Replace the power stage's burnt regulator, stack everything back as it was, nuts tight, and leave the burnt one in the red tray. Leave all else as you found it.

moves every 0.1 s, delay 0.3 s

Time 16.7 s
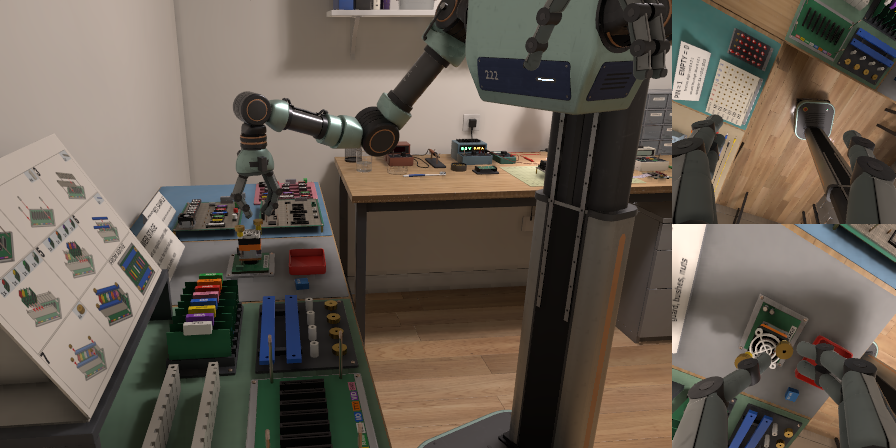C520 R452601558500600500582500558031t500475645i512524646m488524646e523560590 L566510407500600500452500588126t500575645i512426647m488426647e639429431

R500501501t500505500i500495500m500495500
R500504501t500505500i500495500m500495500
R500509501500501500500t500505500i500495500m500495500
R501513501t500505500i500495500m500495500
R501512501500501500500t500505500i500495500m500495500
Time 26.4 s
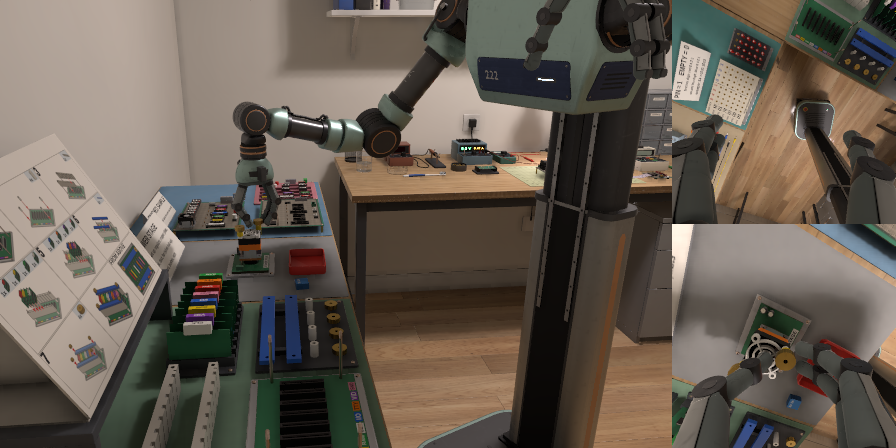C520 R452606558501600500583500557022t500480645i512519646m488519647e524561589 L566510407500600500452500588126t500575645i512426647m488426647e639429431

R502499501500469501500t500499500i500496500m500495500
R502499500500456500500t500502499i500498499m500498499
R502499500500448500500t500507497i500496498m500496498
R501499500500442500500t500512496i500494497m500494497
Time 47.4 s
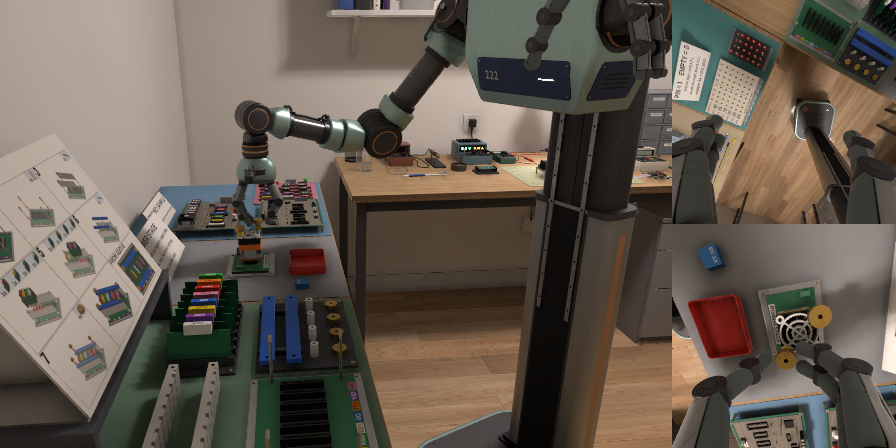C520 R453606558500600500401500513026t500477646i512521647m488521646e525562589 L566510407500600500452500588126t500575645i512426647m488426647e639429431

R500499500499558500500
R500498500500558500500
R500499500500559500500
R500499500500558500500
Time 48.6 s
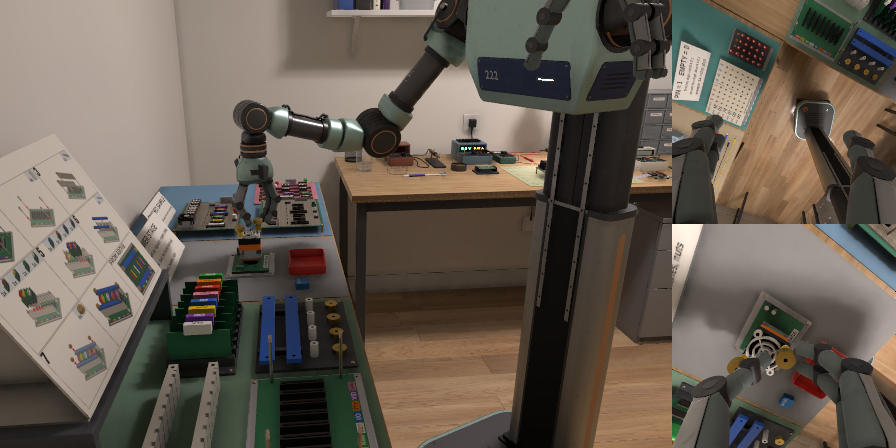C520 R452605558500600500580500560026t500477646i512521647m488521646e524561589 L566510407500600500452500588126t500575645i512426647m488426647e639429431

Rt500504500i500497500m500498500
Rt500506500i500495500m500495500
R501499500500499500500t500506500i500495500
R501499500500498500500t500506500i500495500m500495500
R501499500500497500500t500506499i500495500m500495500
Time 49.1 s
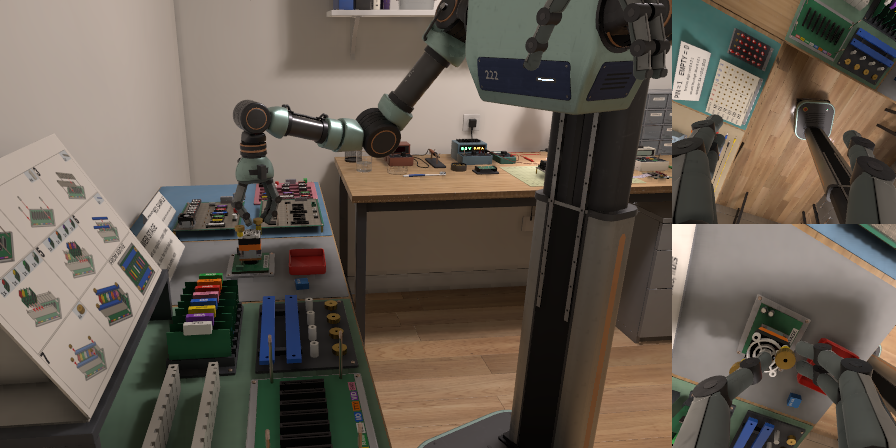C520 R452605558500600500583500556024t500479646i512520647m488520646e524561589 L566510407500600500452500588126t500575645i512426647m488426647e639429431

R501499501500486500500t500501499i500494500m500495500
R501499501500471500500t500505498i500497499m500498499
R502499500500457500500t500509496i500495497m500495497
R502499500500448501500t500514495i500493497m500493497
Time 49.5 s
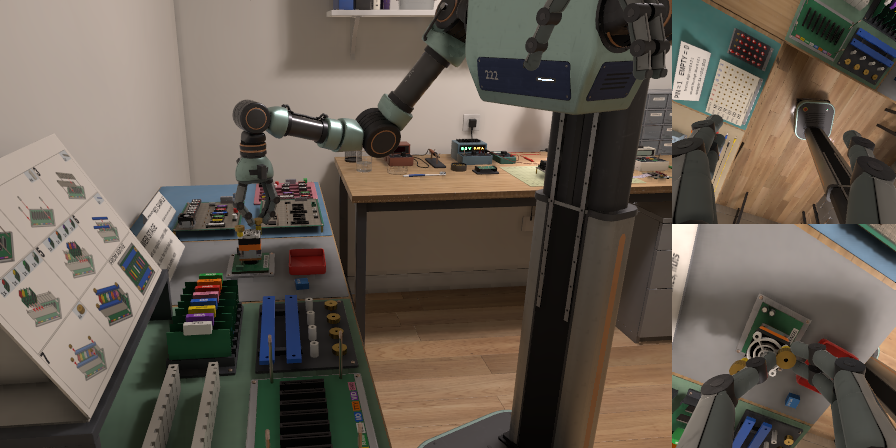C520 R452605557500600500580500559014t500484646i512515647m488515647e524561589 L566510407500600500452500588126t500575645i512426647m488426647e639429431

R502499500500443501500t500513495i500493497
R502499501500442500500i500492497
R502498501500441500500
R502498501500442500500
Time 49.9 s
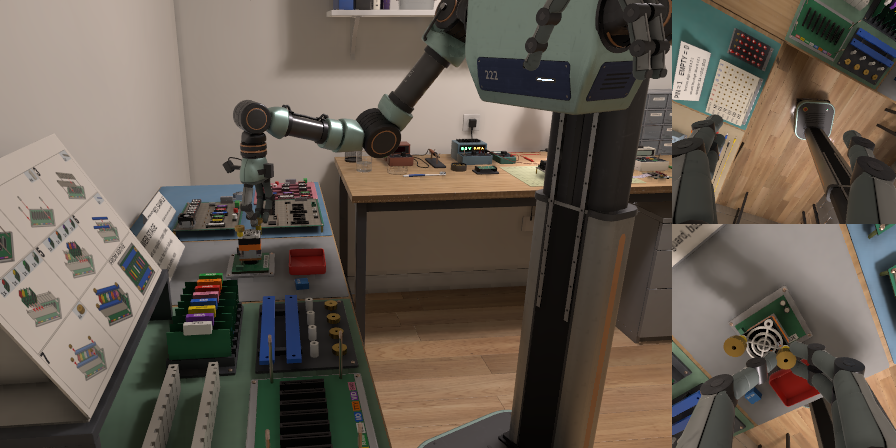C520 R452605557500600500529500596012t500485646i512514647m488515646e524561589 L566510407500600500452500588126t500575645i512426647m488426647e639429431

R502499502500442500500
R502499502500443500500
R501499502499443500500
R501499502499443500500
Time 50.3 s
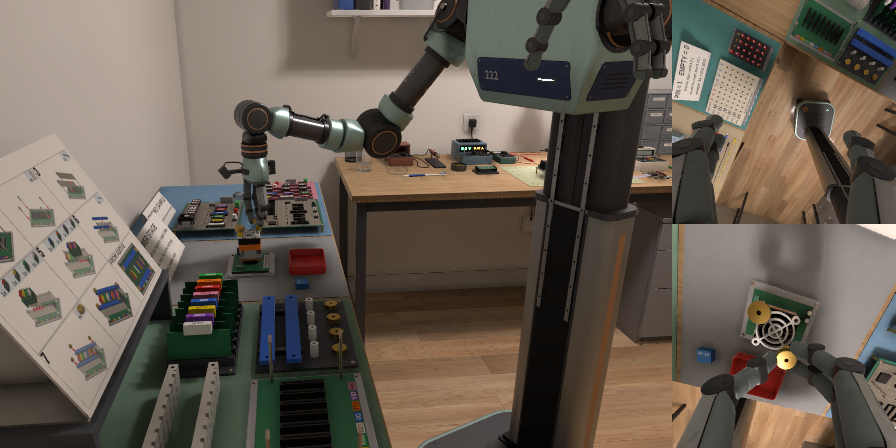C520 R453605557500600500448500586012t500485646i512514647m488515646e524561589 L566510407500600500452500588126t500575645i512426647m488426647e639429431

R501499502500442500500
R501499502500442501500
R500499501500442500500
R500499502500442500500
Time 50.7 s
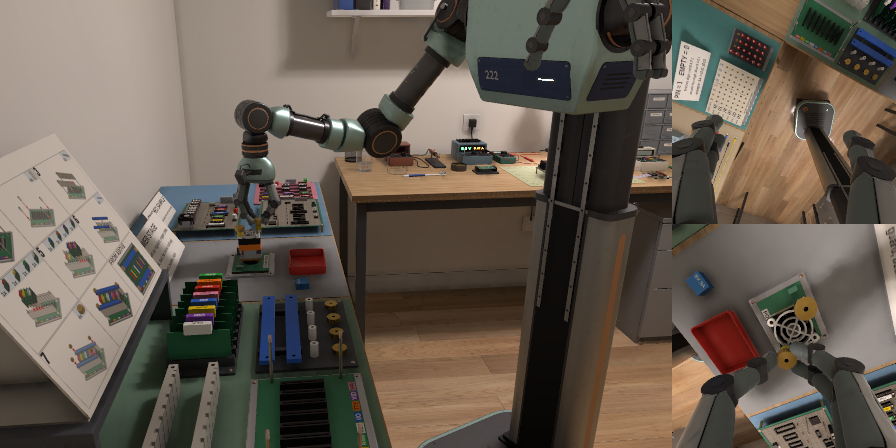C520 R453605558500600500402500520012t500485645i512514647m488515646e524561589 L566510407500600500452500588126t500575645i512426647m488426647e639429431

R500499501500442500500
R500499501500442500500
R500499501500443500500
R500499501500442500500
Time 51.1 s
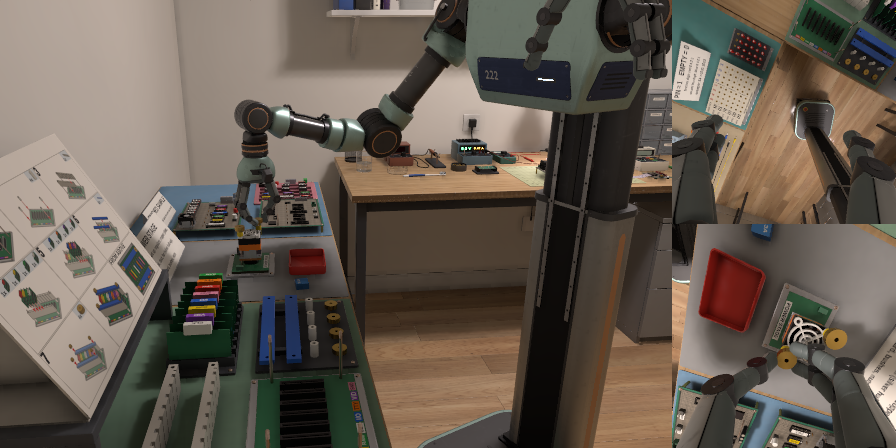C520 R453605558500600500420500440012t500485645i512514647m488515646e524561590 L566510407500600500452500588126t500575645i512426647m488426647e639429431

R500499501500443500500
R500498500499443500500
R500498500499449500500
R500498500500457501500
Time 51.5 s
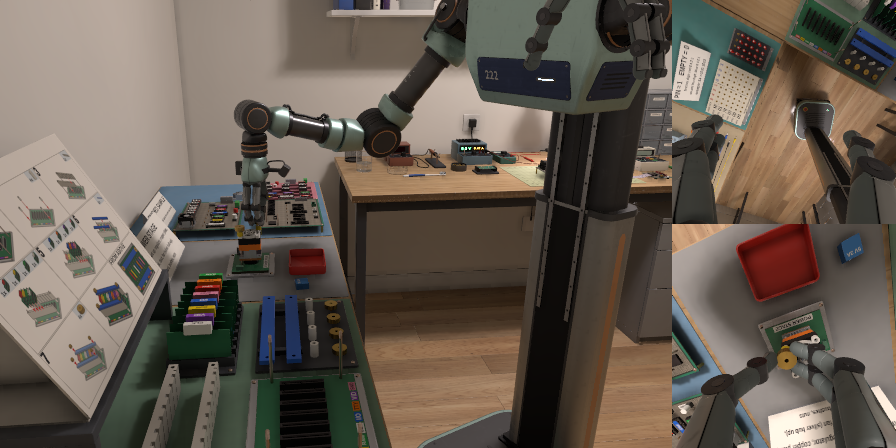C520 R453605558500600500490500400012t500485645i512514647m488515646e524561590 L566510407500600500452500588126t500575645i512426647m488426647e639429431

R501498500500473501500t500510496m500492497
R501497500500488500500
hold
hold
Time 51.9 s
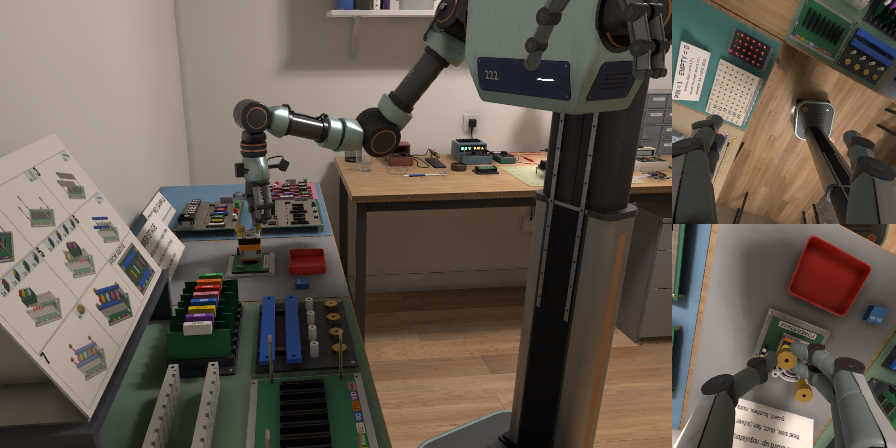C520 R452605558500600500555500416012t500485645i512514647m488515646e524561590 L566510407500600500452500588126t500575645i512426647m488426647e639429431

hold
R501496501500502500500
R501494500500506500500
R500490495500513500500
R501489488500522500500
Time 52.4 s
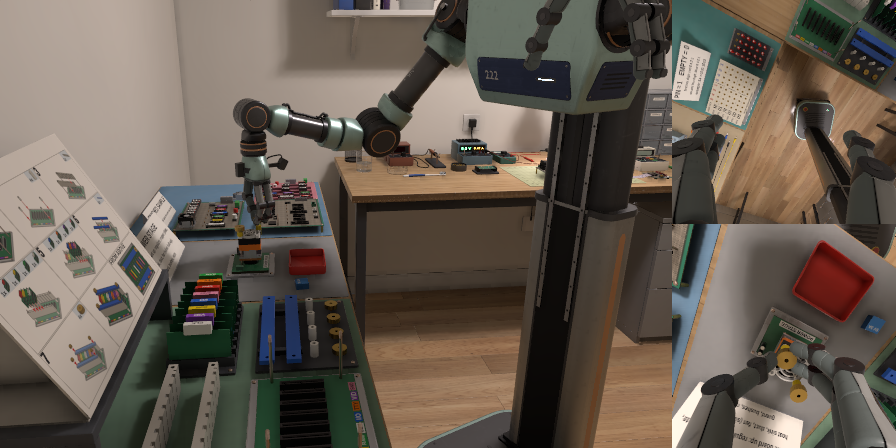C520 R452604558500600500559500419012t500485645i512514647m488515646e524561590 L566510407500600500452500588126t500575645i512426647m488426647e639429431

R501492475500532500500
R502498462500539500500
R501500453500545500500
R501502450500549500500
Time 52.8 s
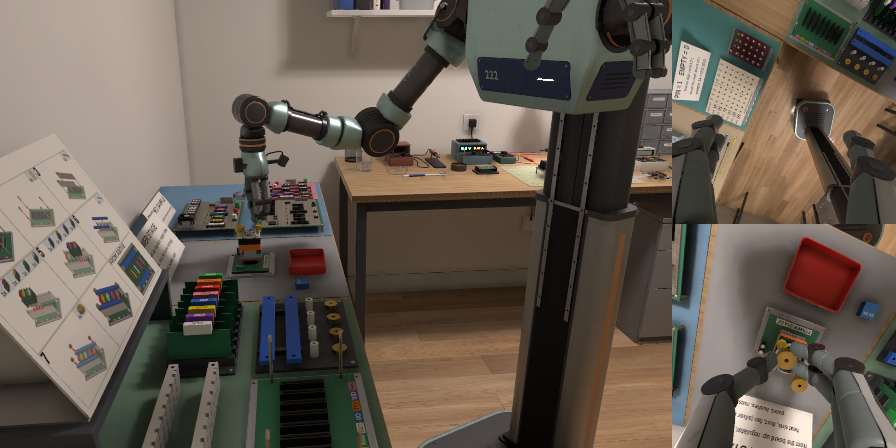C520 R452601556500600500543500410012t500485645i512514647m488515646e523560588 L566510407500600500452500588126t500575645i512426647m488426647e639429431

R501507455500550500500
R502514461500552500500
R502527474500552500500
R501538486500550501500
